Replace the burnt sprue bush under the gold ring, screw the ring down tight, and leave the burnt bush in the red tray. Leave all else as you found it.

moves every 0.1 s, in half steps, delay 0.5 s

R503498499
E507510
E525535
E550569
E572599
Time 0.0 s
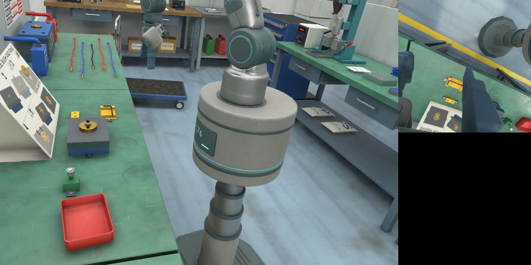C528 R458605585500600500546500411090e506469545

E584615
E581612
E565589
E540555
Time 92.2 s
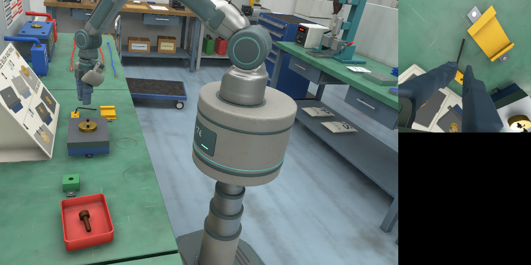C528 R397642558493599492572499431016e462508541

hold
hold
hold
hold
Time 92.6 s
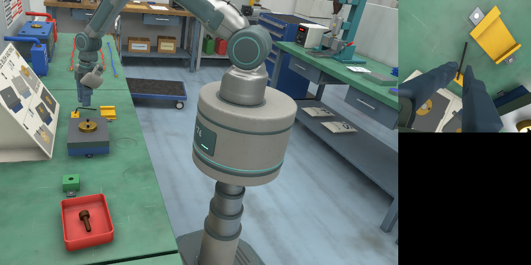C528 R396644559493599493571500429016e461509542

R503506500499498499497
R500516500497496497500
R499526501497496494500
R497528500496496493500
R499526499496494493500
R500520500
R499510501499496499500
R499500501500496500500
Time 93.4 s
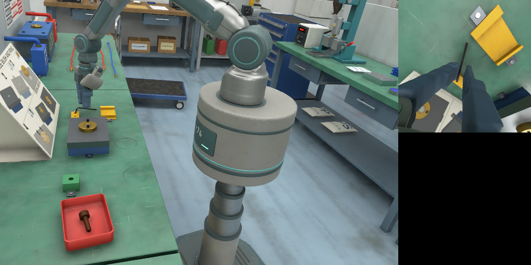C528 R396647559495599491572497431013e460513542

hold
R501498501
hold
R503498500500500500487
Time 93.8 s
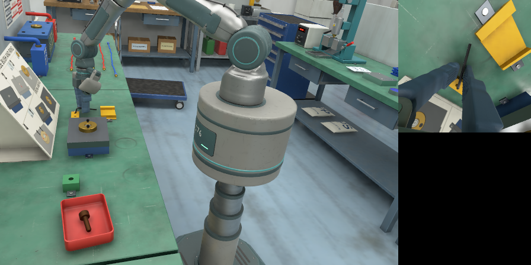C528 R395652559499599489574493433013e458519544

hold
hold
R501496499
hold
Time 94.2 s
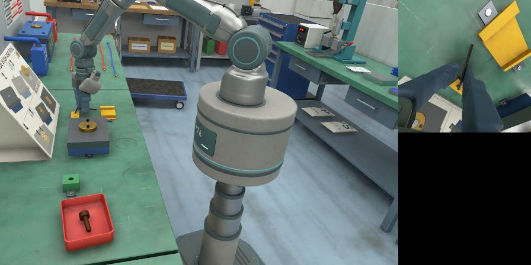C528 R395652560499599489575493434013e457520544

hold
hold
hold
R503494497504500496500
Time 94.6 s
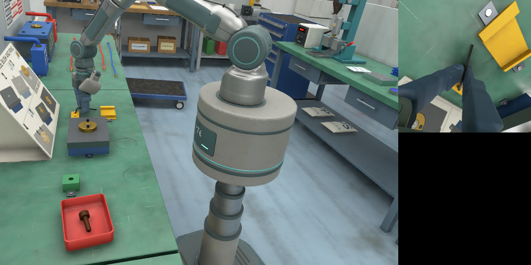C528 R395652560499599489575493434004e457520544

R501490499513500490500
R501486499522500482500
R503480497527500479500
R501474499527500479500
R501466499524498482500
R503460494517496486500
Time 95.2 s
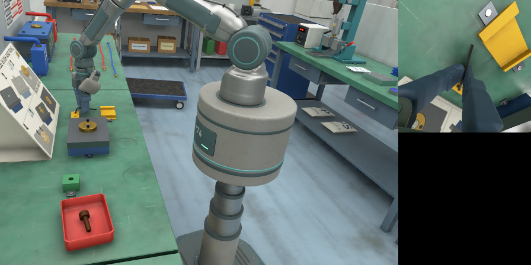C528 R395652560501600491575493434004e457520542

R506454489512490489500
R511448474507474493500
R515442457504456496500
R520440438502440499500
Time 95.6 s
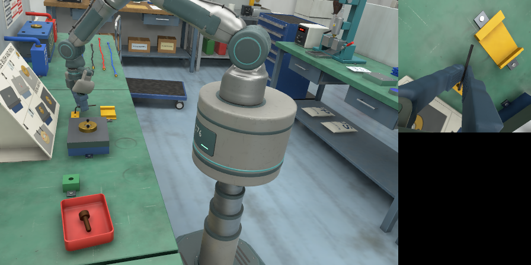C528 R395649559513599506574495433004e454521536

R522446428500430500500
R525454425500426500500
R525460424499424498500
R526468422498424498500
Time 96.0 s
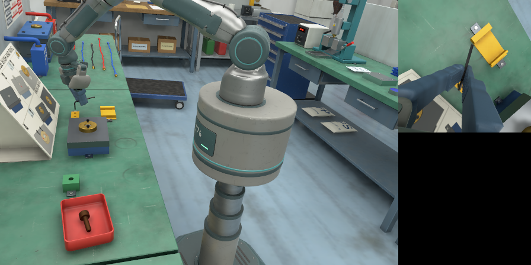C528 R396639556519596518582495442004e456513528

R526472421498424498500
R525476422500426500500
R523482427500430500500
R521490433498438499500
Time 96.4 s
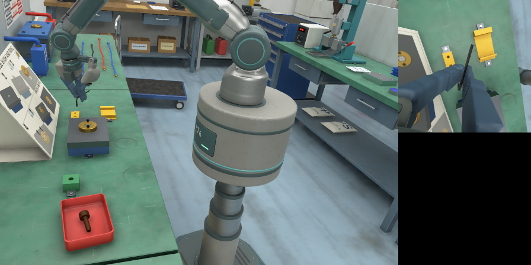C528 R399630543509596526598495482004e461501519

R519498442498446499500
R517504453498456499500
R513508465499466502500
R509506476499476501500
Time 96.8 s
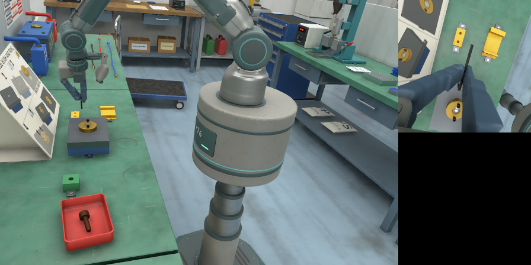C528 R404624527495596527593495536004e469490510

R508504485500486500500
R505500493500494500500
R503500497
hold
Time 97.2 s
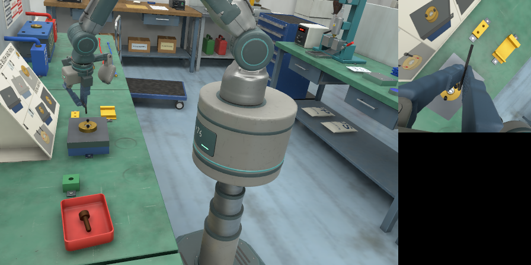C528 R408624514485596522569494572004e473485504

hold
hold
hold
hold
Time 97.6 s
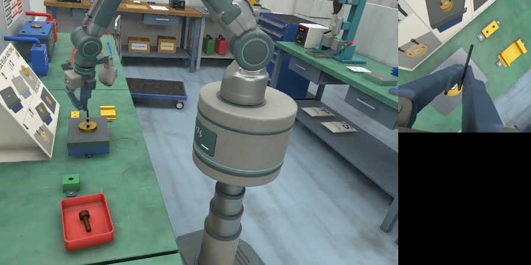C528 R408626512482596521563495578004e473485503

R503502500499500498500
R503508500
R503508500
R502506499
R502504499
R502504499
R503502500
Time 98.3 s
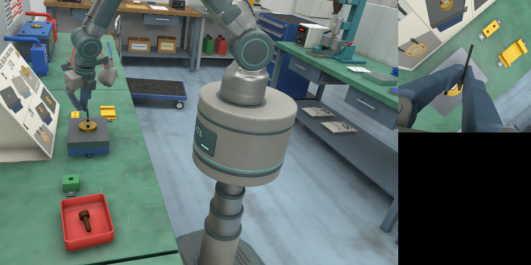C528 R408627512483597520563495578004e472486504

R504502499
hold
hold
R506498501500508500500
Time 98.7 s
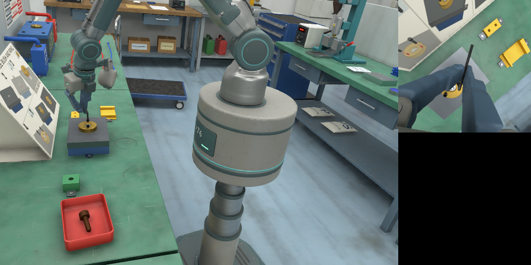C528 R408628512483597520563495578004e472487504

R508498504500520500500
R515498508500540500500
R520500509500558500500
R526500510501572499500
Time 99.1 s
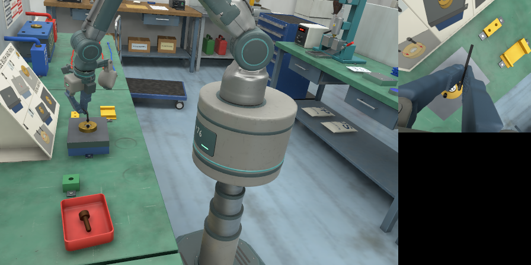C528 R408629512483596520563495578004e471487503

R529500508501578498500
R529500504502582501500
R529500502502580501500
R525500499502564500500
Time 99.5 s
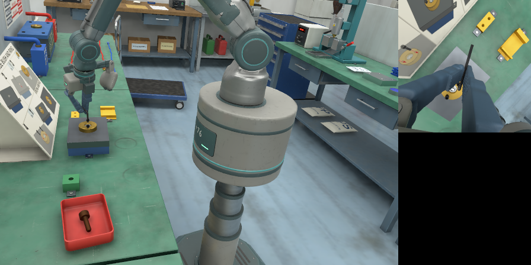C528 R410629513489597523581495559004e471488503

R518500497500546498510
R512500497500526500504
hold
hold
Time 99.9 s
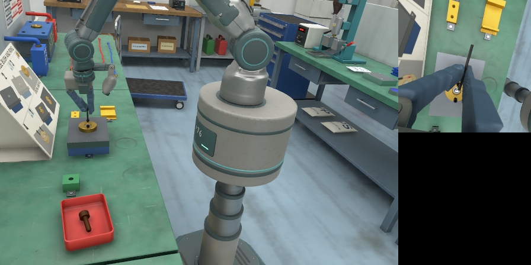C528 R415629515503596526600495506004e469490503

hold
hold
hold
R506482497473500509500
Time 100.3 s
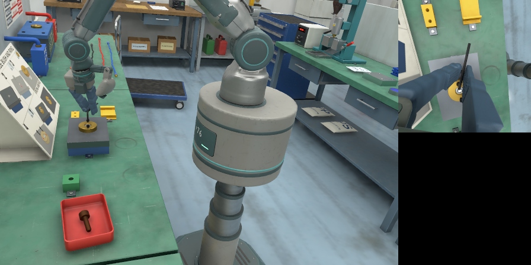C528 R418629515509597525599495484010e468491503

R507466495448500517500
R503458506456502517500
R497466507481502509490
R483482507
R473492510
R472504517
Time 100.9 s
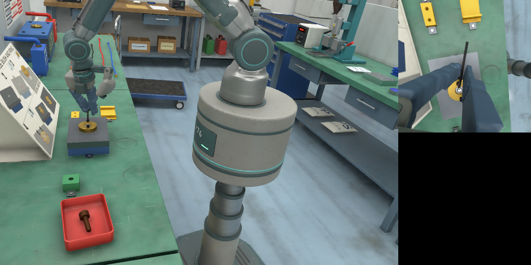C528 R418628514506599514599496485010e472486510

R476512516
R489522510
R501528504
R506520499
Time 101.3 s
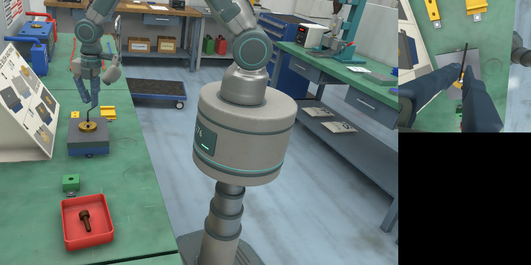C528 R417622515500600500599500485004e475483513

hold
hold
hold
R512496500500498500500
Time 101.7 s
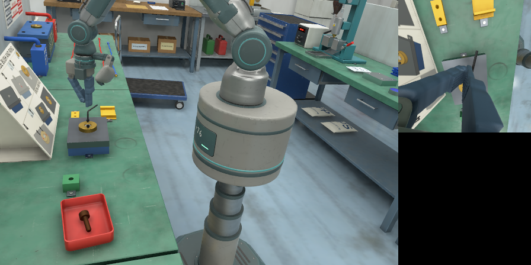C528 R411626518500600500599500484000e471488515

R524496500500496500500
R542496495500496500500
R556496486500494500500
R565498458500492500500
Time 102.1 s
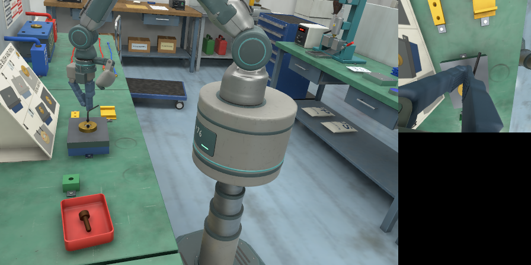C528 R412628518500600500599500484000e470488515

R560498432500490500500
R529498404500488500500
R490498392500486500500
R440498410500486500500
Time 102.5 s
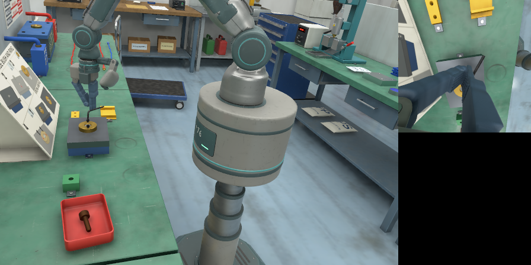C528 R416628518500600500599500486000e472487515

R406500446498486500500
R392498502498486500500
R404498551498486500500
R443496594498486500500
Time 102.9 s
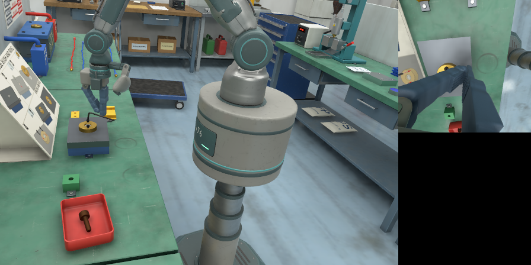C528 R426628503499600500600501495000e475483504

R490498612498486502500
R546496600500486502500
R589496570502486502500
R611496515502486502500
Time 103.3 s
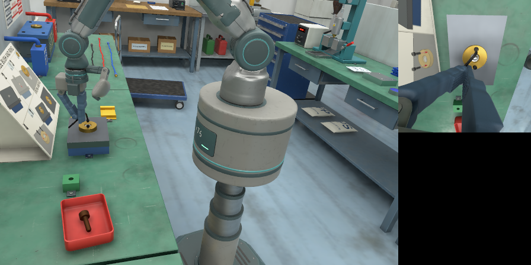C528 R407628495500600500600500505000e467492503

R609498463502486500500
R577498417502486498500
R533498393500486498500
R474498393500486498500
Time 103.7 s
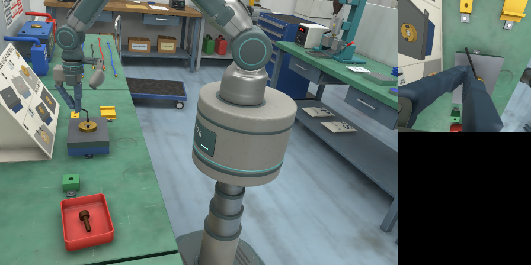C528 R408628516500600499599500515000e470489514

R430500415500486500500
R399500462498486499500
R393498514498486499500
R415498568498486499500
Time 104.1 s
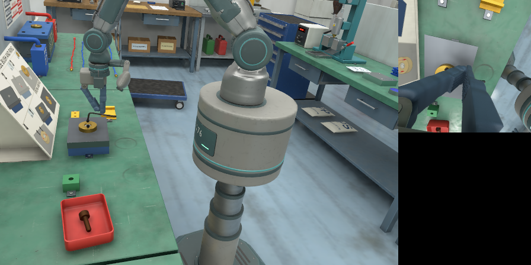C528 R426628506499600500597501525000e476483506

R454498600497486501500
R512496610499486502500
R559496595501486503500
R599496548501486503500
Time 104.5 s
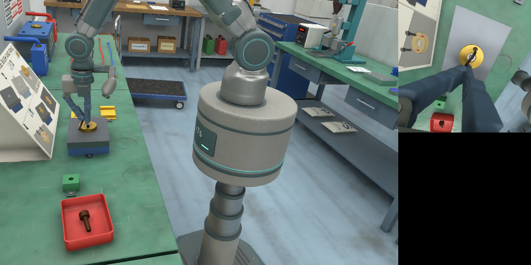C528 R414628493500600501594500533000e471488500

R614496499502486501500
R602496446502486501500
R569498408501486498500
R512500391501486498500
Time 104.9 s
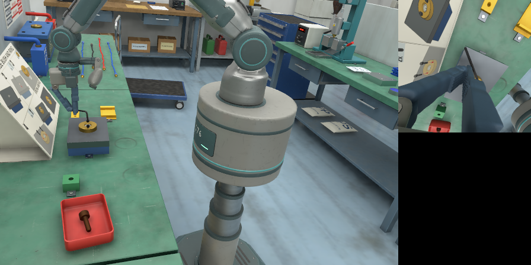C528 R403629510501600499590499543000e466493510

R460500396501486498500
R417500430498486499500
R394498474498488499500
R398498534497488500500
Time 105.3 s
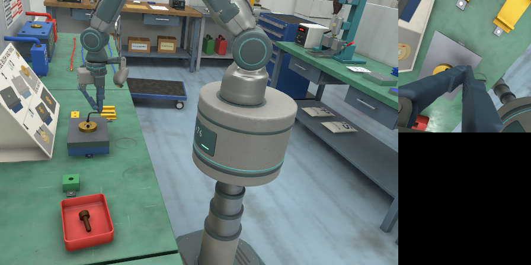C528 R425628510499600500585501553000e476483508

R422498578499486502500
R474496608499486502500
R525496609499486502500
R576496580500486503500
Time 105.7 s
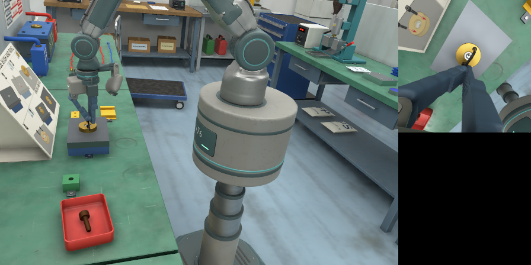C528 R415629492500600501579500561000e470489500

R607496539501486501500
R612496482501486501500
R595496435501486499500
R550498399501486499500
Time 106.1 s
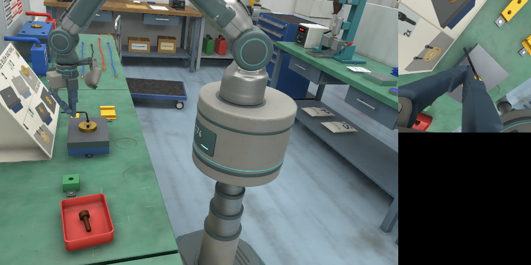C528 R403629509501600500573500568000e467492511

R499498388502486499500
R445500403499486498500
R407500435499486498500
R395500485499488498500
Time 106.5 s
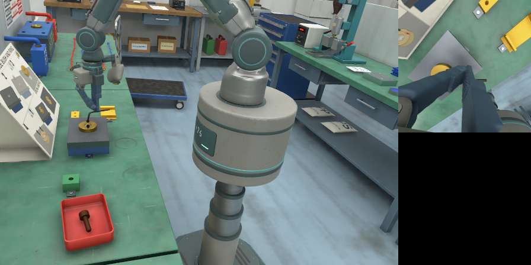C528 R423629513499600499566501575000e475483511

R405500525498488501500
R433498554498490501500
R458496565499492503500
R480496559499494503500
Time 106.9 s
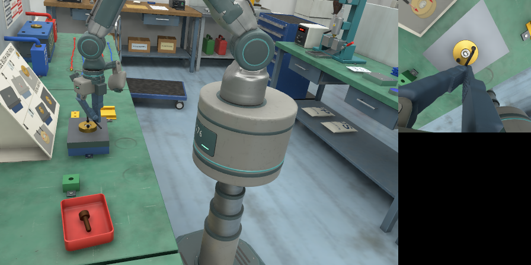C528 R419629493500600500558500582000e472487500

R493498548
R503500533500496500500
R506498522
R502488508
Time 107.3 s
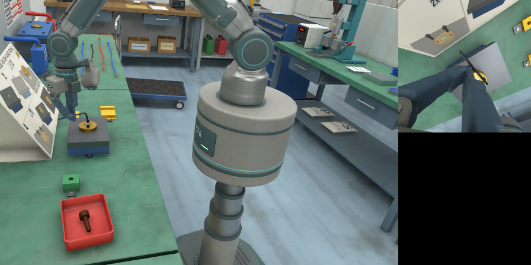C528 R402629499501600500551499586000e465494505

R500478500
R500470500
R502472508501500502517
R507480521
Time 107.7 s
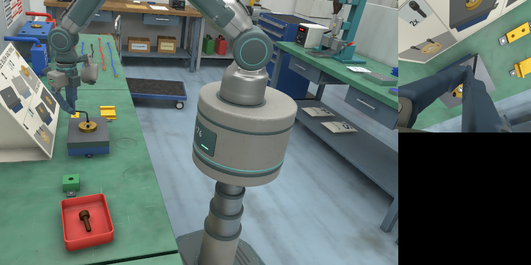C528 R400629507500600499548500587000e465495509

R512492530
R513502527
R509508520
R508506510
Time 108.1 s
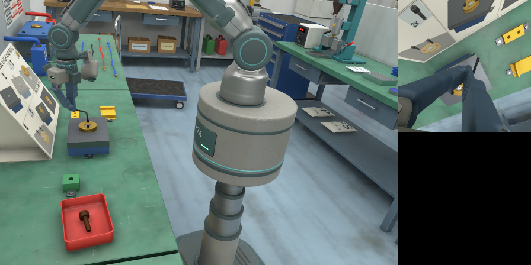C528 R400625509500600500548500588000e467492510

hold
hold
hold
hold
